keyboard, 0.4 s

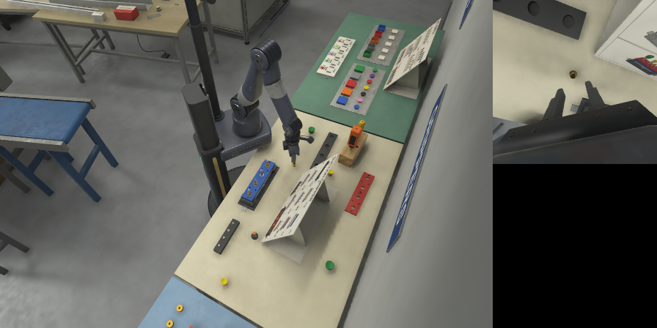R 119 1273 961, 3 100 0, 9 0 -100, 42. Base. Camera 1356, -7 81 59, 100 9 0

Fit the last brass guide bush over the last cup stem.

> d9 f27 w2 e3 j2
